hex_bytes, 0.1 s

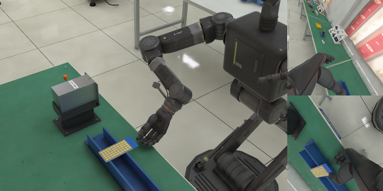R -12 897 906, -69 15 -70, -6 96 27, 34, tips 15 22 124, 21 72 125, 4 71 125, -12 72 121, -28 73 110. L 350 550 705, -90 39 -17, -30 -28 91, 96, tips 15 12 123, 21 -106 124, 4 -106 125, -13 -107 122, -28 -104 102. Base. Camera 963, 0 61 79, 100 0 0

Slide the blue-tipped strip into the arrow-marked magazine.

800800800800800800A52800800800800800800800800800800800800800800800800800800800800800000800800800800800800800800800800800800800800800800800800
